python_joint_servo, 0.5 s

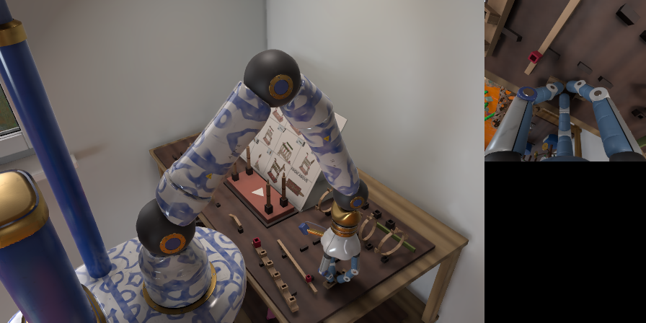R joints 17 36 -8 120 5 29 -24, 396 -153 40, -9 0 -100, 99 -7 -9, 10, tips 0 -12 146, 11 4 147, -14 6 147. Torso joints 508. Base. Camera -136 -531 833, 48 66 -57, 78 -62 -6
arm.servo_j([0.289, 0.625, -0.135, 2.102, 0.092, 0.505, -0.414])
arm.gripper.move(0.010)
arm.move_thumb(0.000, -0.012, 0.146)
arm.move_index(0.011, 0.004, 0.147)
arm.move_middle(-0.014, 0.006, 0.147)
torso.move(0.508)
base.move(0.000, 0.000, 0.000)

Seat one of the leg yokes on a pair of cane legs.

arm.servo_j([0.158, 0.405, -0.161, 2.116, 0.057, 0.712, -0.278])
arm.gripper.move(0.000)
arm.move_thumb(0.000, -0.011, 0.146)
arm.move_index(0.004, 0.002, 0.144)
arm.move_middle(-0.007, 0.004, 0.144)
